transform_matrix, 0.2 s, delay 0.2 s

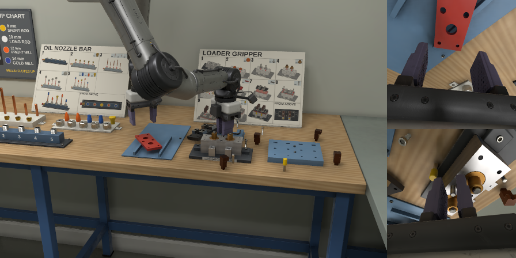R 365 -20 77, 0 1 -100, 70 -72 0, 17. L 80 -3 91, 0 0 -100, -82 -58 0, 62. Base. Camera 500 -1310 573, -17 92 -36, 98 18 0
right matrix: 0.715 0.699 0.005 0.365 0.699 -0.715 0.006 -0.020 0.008 -0.001 -1.000 0.077; gripper: 0.017
left matrix: 0.578 -0.816 -0.002 0.080 -0.816 -0.578 0.001 -0.003 -0.002 0.001 -1.000 0.091; gripper: 0.062
base: 0.000 0.000 0.000

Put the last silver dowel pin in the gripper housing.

right matrix: 0.425 0.905 -0.001 0.378 0.905 -0.425 0.002 -0.049 0.001 -0.001 -1.000 0.106
